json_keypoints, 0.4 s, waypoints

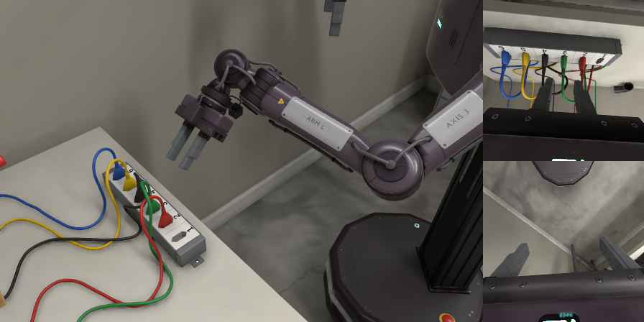R 374 -31 320, 0 0 -100, 0 100 0, 110. L 679 230 133, 49 55 -67, -73 69 3, 31. Camera 519 859 703, 4 -74 -67, -100 -5 0
{"right": {"points": [374.5, -31.3, 439.8, 374.2, -96.5, 319.8, 374.2, 33.5, 319.7]}, "left": {"points": [619.8, 164.1, 213.8, 660.4, 248.1, 134.1, 697.8, 212.7, 132.6]}}

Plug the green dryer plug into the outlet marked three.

{"right": {"points": [374.5, -31.3, 439.6, 374.2, -96.5, 319.7, 374.2, 33.5, 319.5]}, "left": {"points": [619.3, 161.4, 214.6, 659.6, 245.6, 135.0, 697.4, 210.6, 133.7]}}
